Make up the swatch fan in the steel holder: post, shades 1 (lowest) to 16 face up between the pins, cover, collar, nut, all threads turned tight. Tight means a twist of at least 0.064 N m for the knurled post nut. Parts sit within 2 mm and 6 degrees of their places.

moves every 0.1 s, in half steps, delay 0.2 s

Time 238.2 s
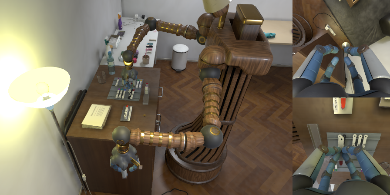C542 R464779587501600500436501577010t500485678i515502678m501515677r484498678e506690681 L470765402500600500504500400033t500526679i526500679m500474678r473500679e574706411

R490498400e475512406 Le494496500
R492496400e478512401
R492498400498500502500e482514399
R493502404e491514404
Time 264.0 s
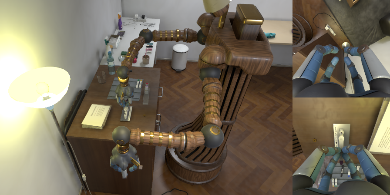C542 R459781544501600498435502576011t500486677i517501677m501516677r486498677e498694642 L470765402500600500504500400033t500526679i526500679m500474678r473500679e574705411

hold
hold
hold
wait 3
R502508496
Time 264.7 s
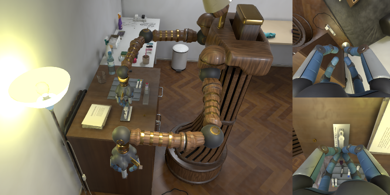C542 R459781544501600498435502576011t500486677i517501677m501516677r486498677e498694642 L470765402500600500504500400033t500526679i526500679m500474678r473500679e574705411

R501516488500498500500
R501514490
R502508498
R504510502500500500500
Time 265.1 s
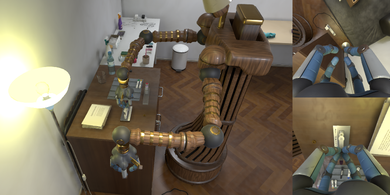C542 R459783542501600498435502576011t500486677i517501677m501516677r486498677e498695640 L470765402500600500504500400033t500526679i526500679m500474678r473500679e574705411

R504512504
R502514502
R502516502
R502522502
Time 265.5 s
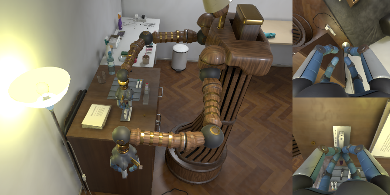C542 R459786542501600498435502576011t500486677i517501677m501516677r486498677e498697639 L470765402500600500504500400033t500526679i526500679m500474678r473500679e574705411

R502526502e501510488
R502522502e501510488
R502514502r506502497
Rt500499499i498499498m499498498r501502498
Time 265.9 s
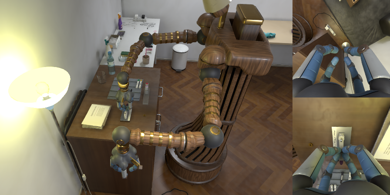C542 R459792542501600498435502576011t500486677i517501677m501516677r486498677e498699638 L470765402500600500504500400033t500526679i526500679m500474678r473500679e574705411

Rt500492501i505499500m498506500r493502500
Rt500488502i510499502m498511502r488502502
Rt500488503i511499503m498512503r487502503
Rt500494501i507500502m500507502r489501503
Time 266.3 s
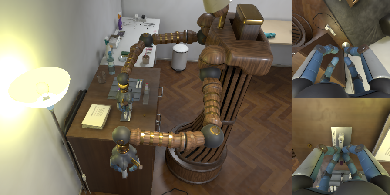C542 R459793542501600498435502576017t500481677i519501677m501518676r483499676e498700638 L470765402500600500504500400033t500526679i526500679m500474678r473500679e574705411

Rr496500501
R502498502
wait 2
R504480502
R504462502
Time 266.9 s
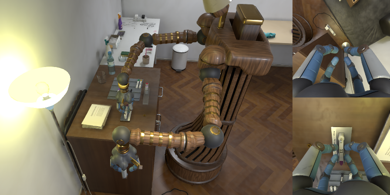C542 R459793542501600498435502576035t500473679i528500679m500527679r472500679e498701638 L470765402500600500504500400033t500526679i526500679m500474678r473500679e574705411

R502450502
R500450506
R489468533e499480516
R477492562502502500500t500503500i496500500m500497500r504500500
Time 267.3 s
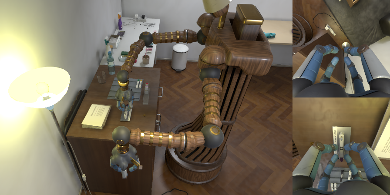C542 R459787542501600498435502576035t500473679i528500679m500527679r472500679e498698639 L470765402500600500504500400033t500526679i526500679m500474678r473500679e574705411

R467504587t500502500i497500499m500497499r504500499
R463506597500502500500t500505498i492500497m500492497r508500497e503504562
R460504601t500501500i499500500m500499500r502500500e507500566
R462502599t500503499i496500498m500496499r504500498e509504561
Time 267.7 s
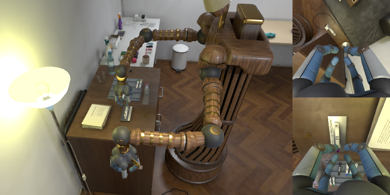C542 R455783554501600499435501576031t500475679i525500679m500525679r475500679e498695648 L470765402500600500504500400033t500526679i526500679m500474678r473500679e574705411

R464504599502502500500t500500501i501500501m500501501r499500501e511502557
R464506599502502502500t500501499i498500499m500499499r502500499e510502551
R462508599t500503499i494500498m500495498r506500498e510504549
R463512597502502500500t500500501i501500501m500501501r499500501
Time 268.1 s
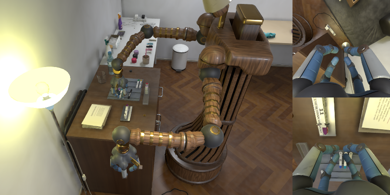C542 R446785576501600499436501577025t500477678i522500677m500522678r479500678e500695664 L470764402500600500504500400033t500526679i526500679m500474678r473500679e574705411

R470518577
R480526552500502502500t500498501
R492528527
R499524512
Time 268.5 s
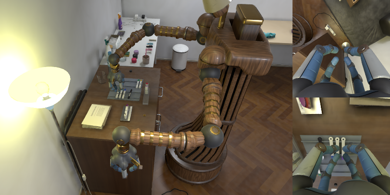C542 R438788596501600500437501578024t500478679i521500678m500521678r479500678e503696675 L470765402500600500504500400033t500526679i526500679m500474678r473500679e574705411

R502512504
hold
R502498502
hold
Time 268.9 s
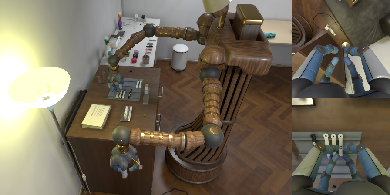C542 R436793600500600500437500578026t500477679i523500679m500523679r478500679e504700677 L470765402500600500504500400033t500526679i526500679m500474678r473500679e574705411

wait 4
R502514502502500500500
R502530502502498500500e497514484
R504528502
R502516502
